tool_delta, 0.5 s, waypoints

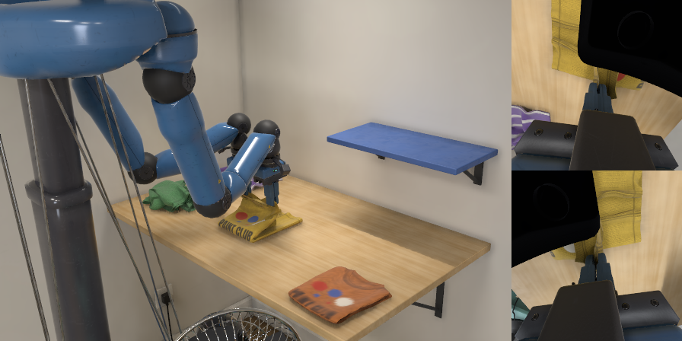R 24 709 1664, 5 100 5, 75 -7 66, 7. L -59 708 1757, 5 100 5, -75 7 -66, 2. Base. Camera 815, -1 34 94, 100 4 0

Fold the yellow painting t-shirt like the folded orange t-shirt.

R499532532512500500501 L502468532488500500498 B500500500
